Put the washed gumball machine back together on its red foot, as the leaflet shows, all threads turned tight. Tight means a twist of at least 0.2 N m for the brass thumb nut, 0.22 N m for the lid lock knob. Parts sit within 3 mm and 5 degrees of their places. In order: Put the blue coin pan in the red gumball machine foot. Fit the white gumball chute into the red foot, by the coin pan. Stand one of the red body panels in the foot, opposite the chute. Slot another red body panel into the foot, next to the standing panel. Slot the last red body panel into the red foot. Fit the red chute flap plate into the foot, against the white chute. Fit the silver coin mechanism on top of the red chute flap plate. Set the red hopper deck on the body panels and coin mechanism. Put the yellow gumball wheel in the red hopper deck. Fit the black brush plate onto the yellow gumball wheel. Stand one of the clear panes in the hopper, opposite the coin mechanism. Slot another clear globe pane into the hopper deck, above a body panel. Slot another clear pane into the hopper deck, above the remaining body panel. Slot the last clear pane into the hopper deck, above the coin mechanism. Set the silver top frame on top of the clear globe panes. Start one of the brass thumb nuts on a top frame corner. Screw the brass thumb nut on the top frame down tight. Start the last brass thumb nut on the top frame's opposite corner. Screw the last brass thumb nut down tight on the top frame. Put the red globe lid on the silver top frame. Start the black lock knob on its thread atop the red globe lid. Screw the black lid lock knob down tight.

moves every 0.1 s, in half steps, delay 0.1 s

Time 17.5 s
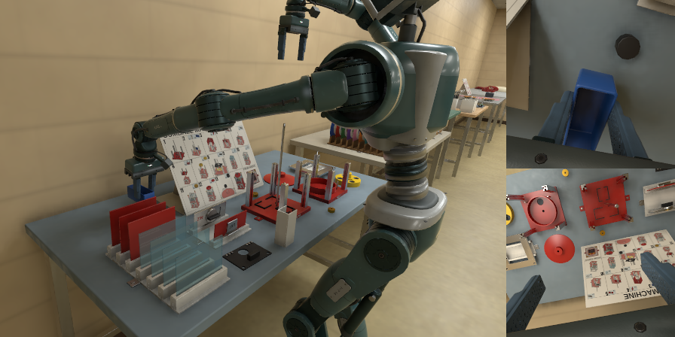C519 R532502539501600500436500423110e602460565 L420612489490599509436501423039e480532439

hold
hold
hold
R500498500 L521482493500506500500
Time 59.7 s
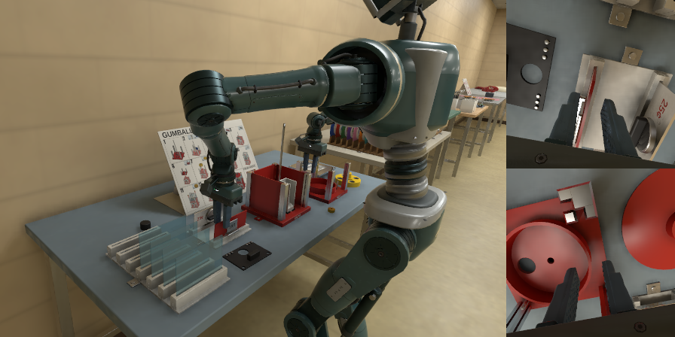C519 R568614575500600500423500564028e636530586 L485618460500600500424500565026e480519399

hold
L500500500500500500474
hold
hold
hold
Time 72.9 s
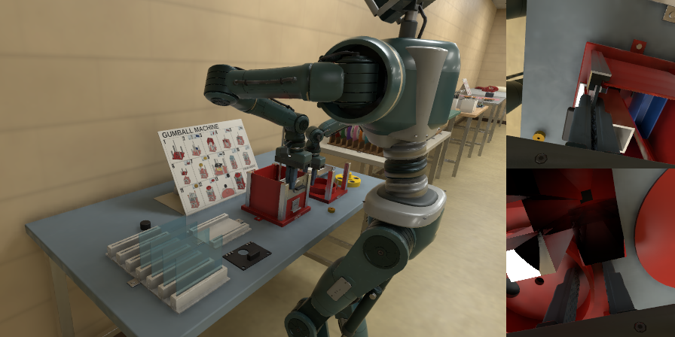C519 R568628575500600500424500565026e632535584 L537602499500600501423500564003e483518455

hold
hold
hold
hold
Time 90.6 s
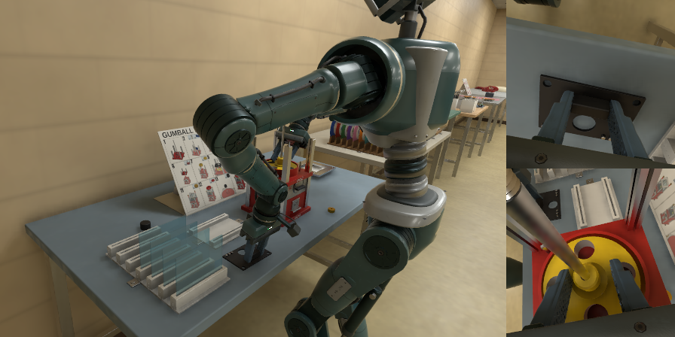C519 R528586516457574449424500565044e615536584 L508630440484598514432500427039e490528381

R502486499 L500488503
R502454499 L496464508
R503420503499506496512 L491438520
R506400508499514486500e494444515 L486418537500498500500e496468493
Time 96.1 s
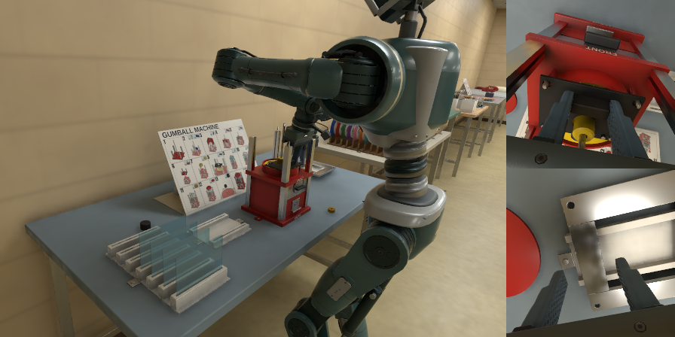C519 R570619617500600500564500577057e630529586 L537586512483598514436500423039e487508463

hold
L500502500
hold
L500482500
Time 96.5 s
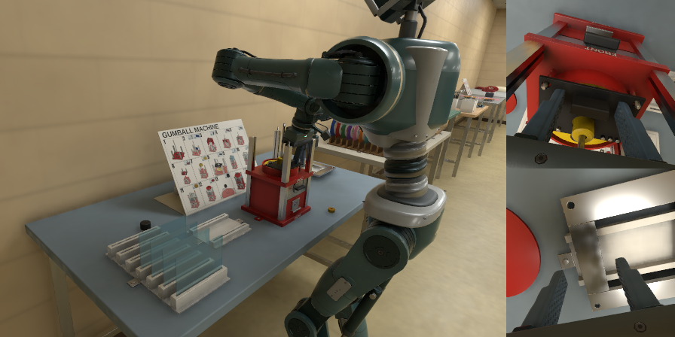C519 R570619617500600500564500577057e630529586 L537586512483598514436500423058e487509463

L500450500
L493418495500500500468
L484396484
L466404465e478438438
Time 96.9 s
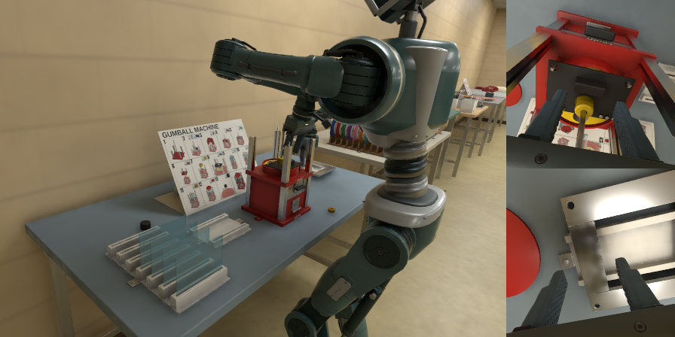C519 R571619617500600500564500577057e630529586 L536574511483598514436500423050e486503461

L442432442e469452406
L423470426499498498500
L414506418500492497500
L413528416501478494500
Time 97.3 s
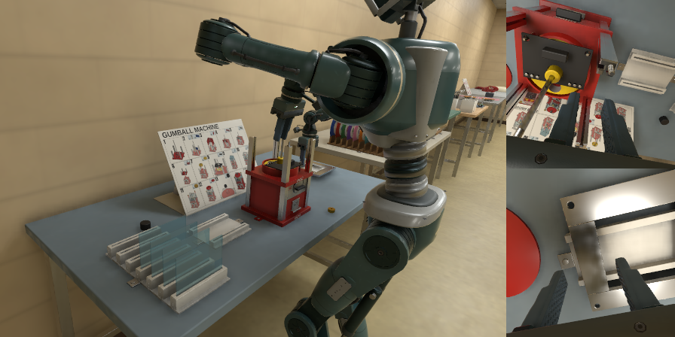C519 R570619617500600500564500577057e630529586 L523562498484598514437501422026e479494442

L415536415501460492500
L419536417501446489500
L423536419503440487500e518526374
L425534424503438487500
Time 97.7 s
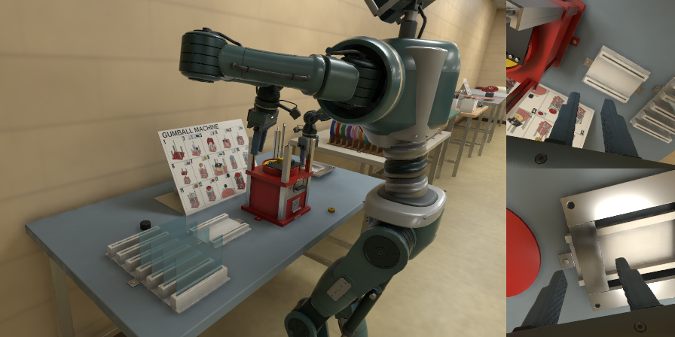C519 R570619617500600500564500577057e630529586 L505569480487599511464505407026e477501412

L426532429501438489500
L430532431498436488500
L430530431498436488500
L430530431498436491500
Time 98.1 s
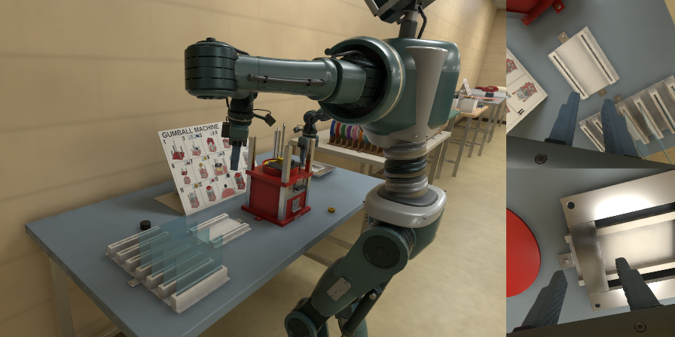C519 R570619617500600500564500577057e630529586 L489576465492599507511507401026e483506390

L430530428498438491500
L426532426498438491500
L421534423496438493500
L421540423495444494500
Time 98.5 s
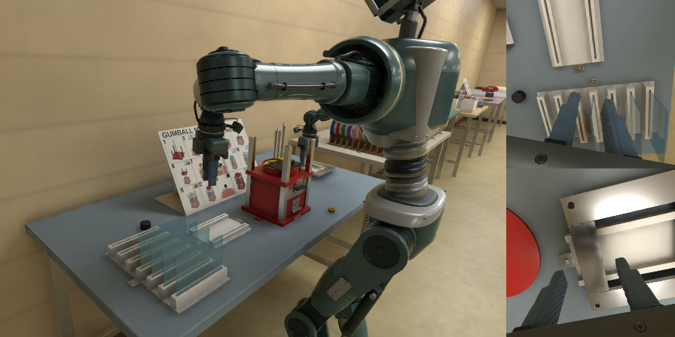C519 R571619617500600500564500577057e630529586 L473583449497600503555504416026e490510377

L426546426496454495500
L440552440497468497500
L460554461
L476558481e486502514
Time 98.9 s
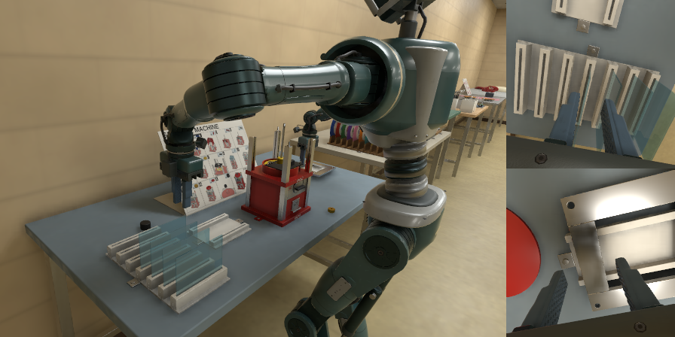C519 R570618617500600500564500577057e630529586 L459593435501600500577499436026e494511373

L492560494
L497556500
L502548499
L500530500
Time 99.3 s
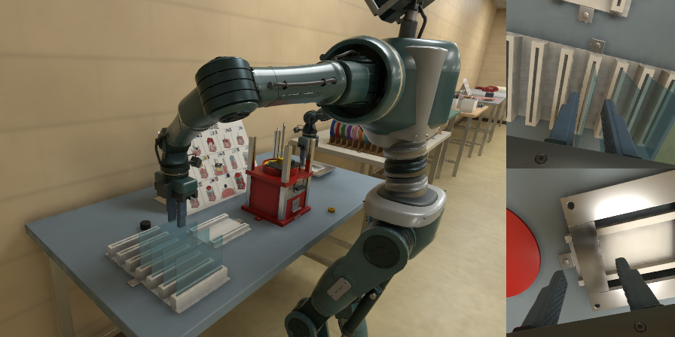C519 R570619617500600500564500577057e630529586 L458606433500600500577499436026e491512376

L500514500
hold
hold
hold
L501498502500498500474
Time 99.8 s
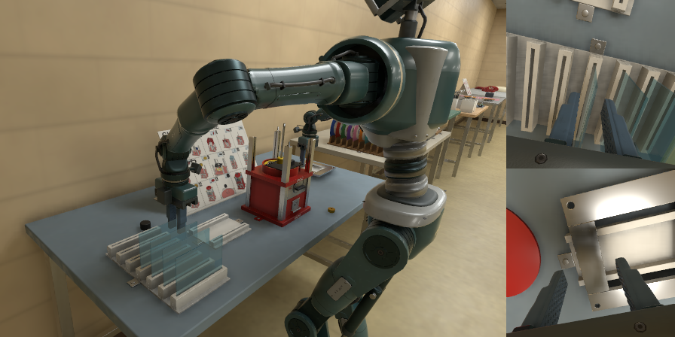C519 R570619617500600500564500577057e630529586 L458608433500600500577500436026e490513378

hold
hold
hold
hold
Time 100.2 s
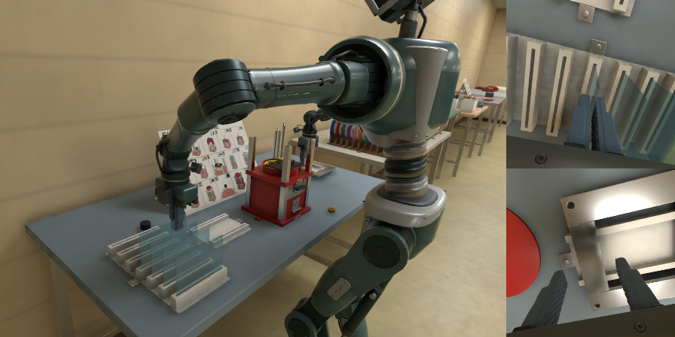C519 R570619617500600500564500577057e630529586 L458608433500600500577500436003e490513378

hold
L499486498
L500460500
L506440508500512500500
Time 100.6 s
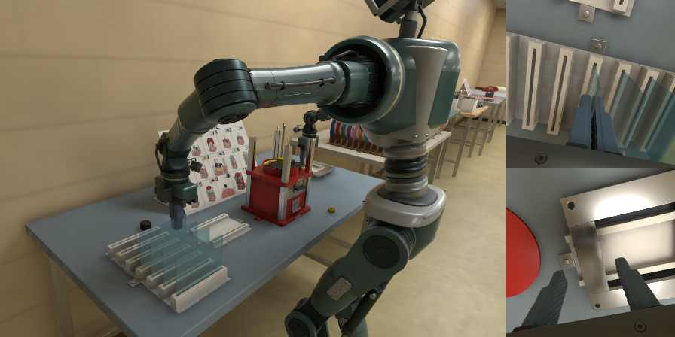C519 R570619617500600500564500577057e630529586 L458606433500600500577500436003e490513377

L519432523500534500500
L525434537500552500500
L529444541500560500500
L530454540500564500500
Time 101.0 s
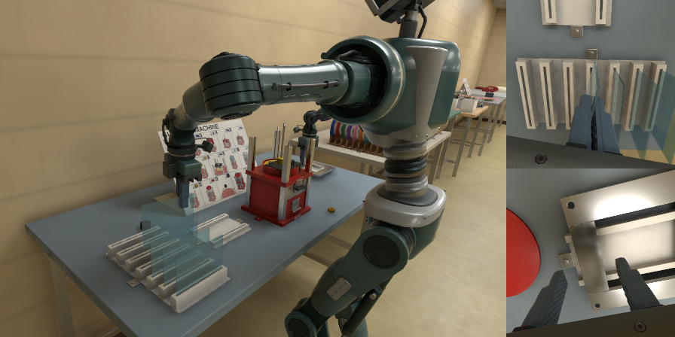C519 R571619617500600500564500577057e630529586 L461592438500600500557500418002e492511375

L529460538500566500500
L528464537500564500500e487488516
Re498496501 L525464537500564500500e487486519
L525466537500564500500
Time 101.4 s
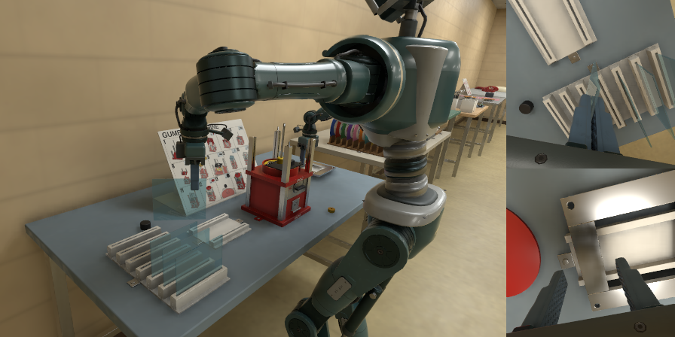C519 R570618617500600500564500577057e630529586 L468584447500600500513500401002e491510377

L525468534500564500500
L525466534500564500500
L524468532500564500500
L524470532500566500500
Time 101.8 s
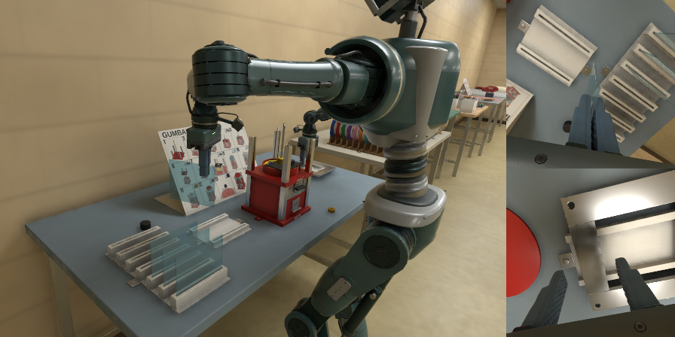C519 R570618617500600500564500577057e630529587 L473577454500600500466500406002e488508381

L523470531500566500500
L524468532500564500500e486486524
L524468532500564500500e486480527
Re502506499 L522468533501564502500
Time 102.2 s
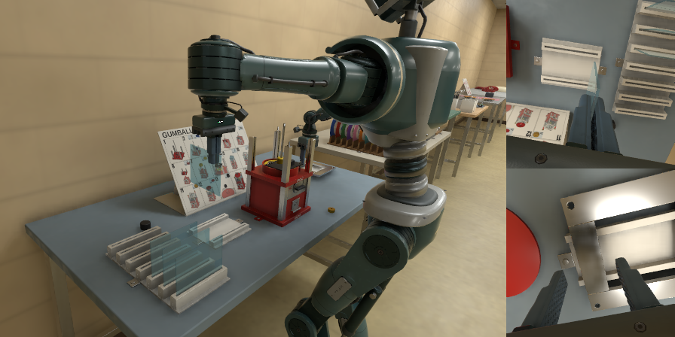C519 R570618617500600500564500577057e630528586 L478570461500600500426500433002e485506386

L524470532502564499500
L524468532502564499500
L524466532500564500500e488480533
L525466534501564502500e489476537
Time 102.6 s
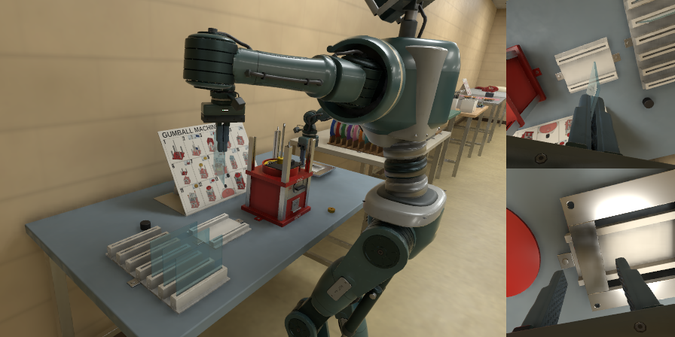C519 R571619617500600500564500577057e630529586 L483563468500600500403500475002e482503391

L526464535501564502500
L528464537500564500500
L527462540500564500500
L530460546500564500500
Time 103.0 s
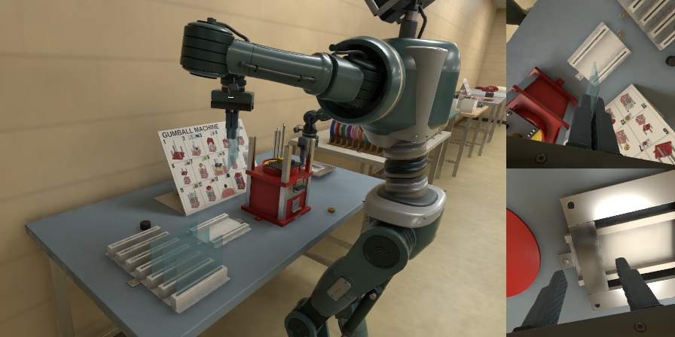C519 R571618617500600500564500577057e630529586 L489556475500600500402500522002e480498399

L532458549502564499500
L538454562502554499500e493470570
L545450580500534500500e497460591
L548454596501516502500e504462608
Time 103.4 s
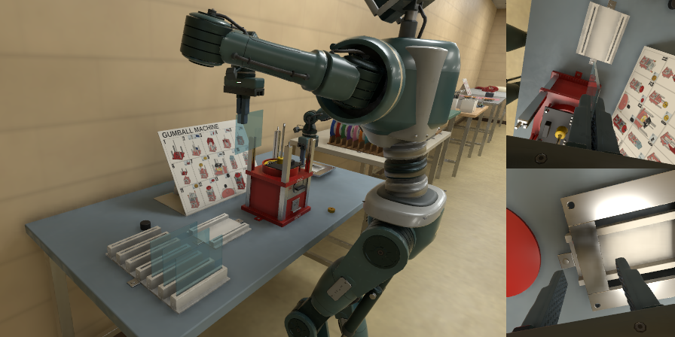C519 R570618617500600500564500577057e630529586 L496546487500600500420500560002e478494412

L548462606500506500500e512468615
L542472608e519476614
L535482603e524484605
L528492588503500500500
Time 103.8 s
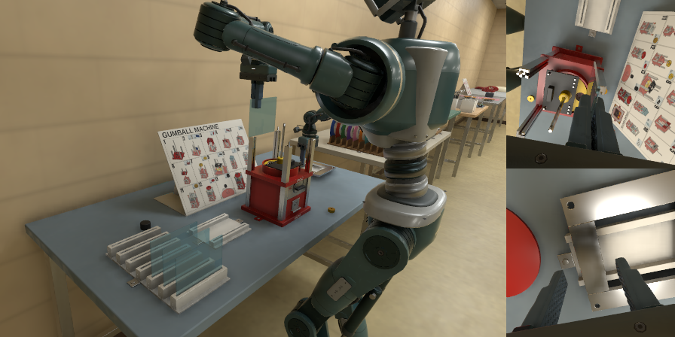C519 R570619617500600500564500577057e630529586 L506539510500600499423501564002e480486436

L520498569
L510500544
L504500520
hold
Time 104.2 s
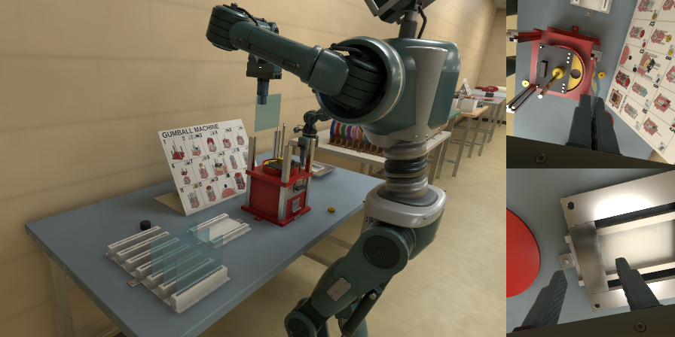C519 R570619617500600500564500577057e630529586 L510538522500600500423500564002e485486451

hold
hold
L497504497498500501500
L495508494
L498514494498500501500
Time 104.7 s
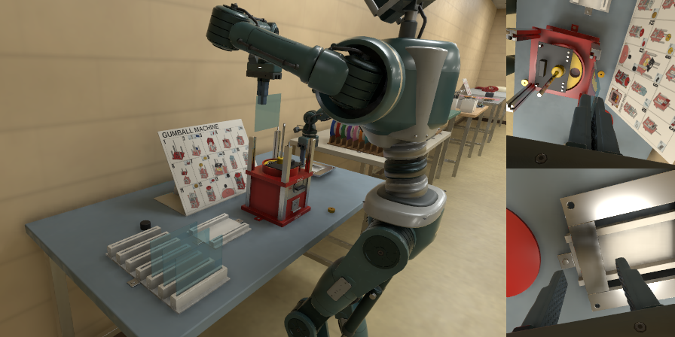C519 R570619617500600500564500577057e630529586 L509538522500600500423500564002e485486451

L499520498
L500522500
L500522500
L500530500
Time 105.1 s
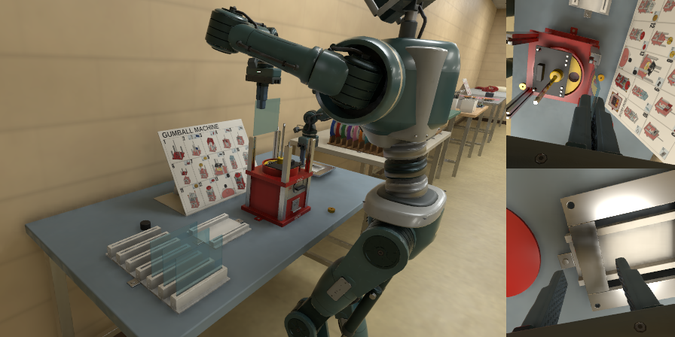C519 R570619617500600500564500577057e630529586 L509542522499600499423500564002e484488451

L500542500e497514503
L500556500e495520504
L500566500e495528507
L500574500e495534507
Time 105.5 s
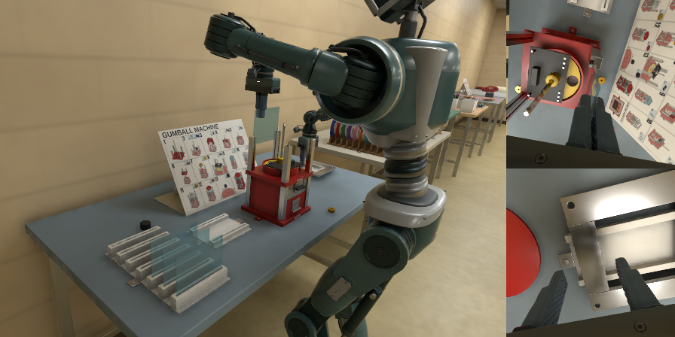C519 R570618617500600500564500577057e630529586 L509551522499600499423500564002e483491452

L500572500
L500564500
L500554500
L500538500
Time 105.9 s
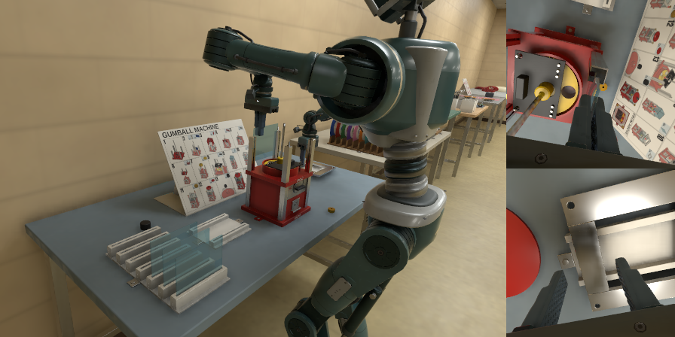C519 R570619617500600500564500577057e630529586 L509566522499600499423500564002e482498453

L500524500
L500512500
hold
hold
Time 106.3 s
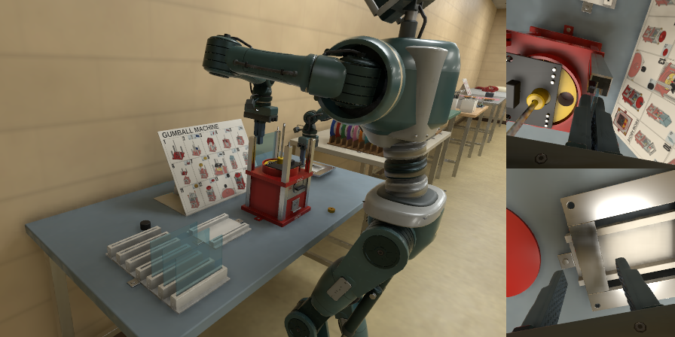C519 R571618617500600500564500577057e630529586 L509572522499600499423500564002e482502454

L499502498500500500524
hold
hold
hold
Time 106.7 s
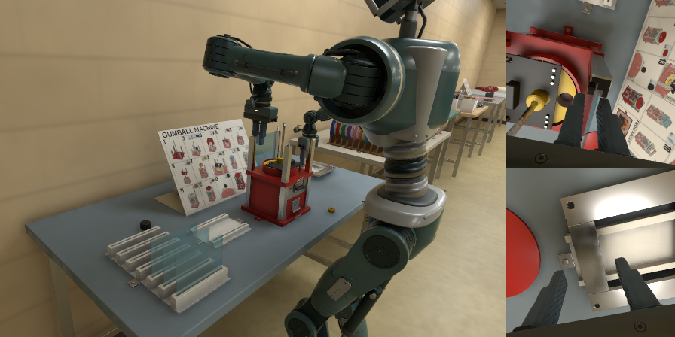C519 R570619617500600500564500577057e630529586 L509572522499600499423500564020e482502453

hold
hold
L500482500
L500450500
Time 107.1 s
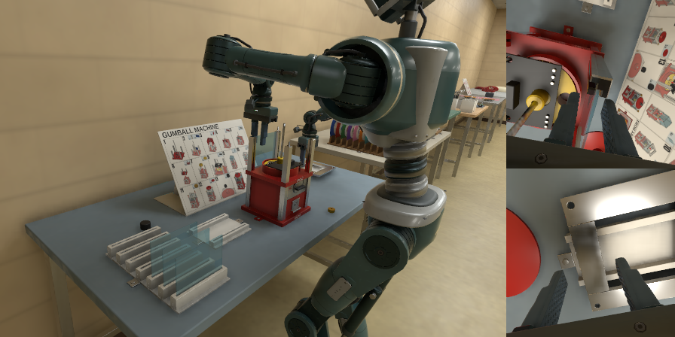C519 R570619617500600500564500577057e630529586 L509572522499600499423500564026e482502453

L493428485e497460477
L481424458e490456454
L464446428e481472423
L452484404e476492398
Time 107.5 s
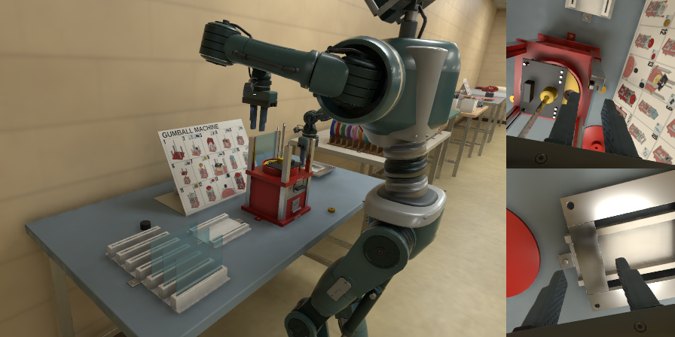C519 R571619617500600500564500577057e630529586 L506557516499600500423499564026e481495448

L448518395
L446532394
L446538394
L448538393
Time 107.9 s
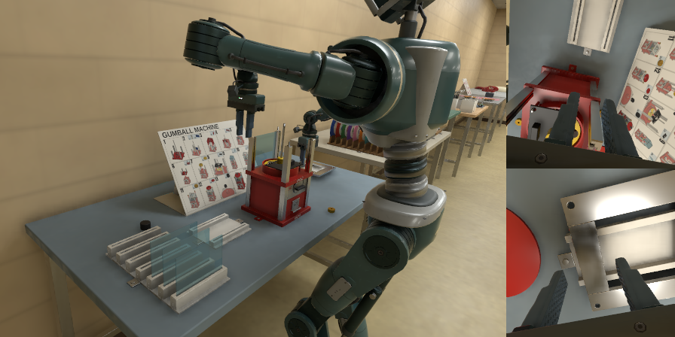C519 R570619617500600500564500577057e630529586 L495561494499600500423499564026e477496425

L449538394499500498500e514524385
L448536395e524520384
L448536395500500500500e533526390
L448538395e542526393
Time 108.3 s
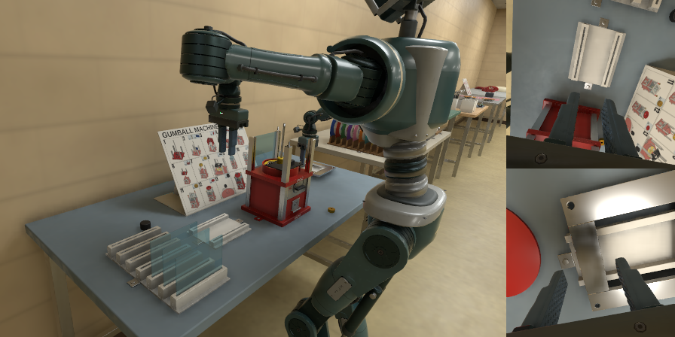C519 R570619617500600500564500577057e630529586 L484569471500600500423500564026e479502400

L448538395e546524405
L448536395
L448536395500498500500
L446538394
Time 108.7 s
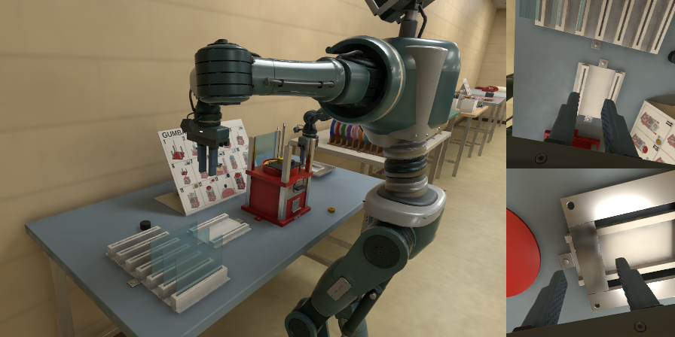C519 R570618617500600500564500577057e630529586 L473577449500600500423500564026e489507379

L446538394
L448538395
L450540401
L453546409
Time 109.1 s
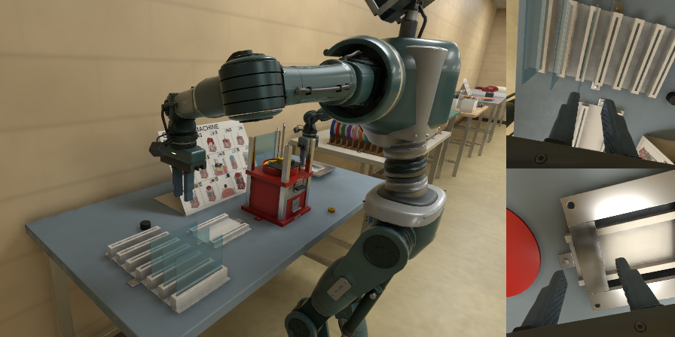C519 R571619617500600500564500577057e630529586 L462585426500600500423500563026e500510366

L463552427
L475554451
L487558475
L495560491
